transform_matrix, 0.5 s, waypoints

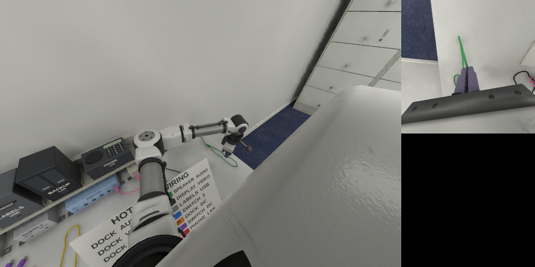R 488 -455 92, 8 3 -100, -34 94 0, 4. Base. Head -40 43. Camera 234 -53 674, 56 -47 -68, -64 -77 0
matrix: -0.938 -0.337 0.081 0.488 -0.337 0.941 0.025 -0.455 -0.085 -0.004 -0.996 0.092; gripper: 0.004
base: 0.000 0.000 0.000
head: -0.699 0.751

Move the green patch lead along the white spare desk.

matrix: -0.925 -0.374 0.062 0.439 -0.373 0.927 0.025 -0.461 -0.067 0.000 -0.998 0.018; gripper: 0.000
head: -0.696 0.751
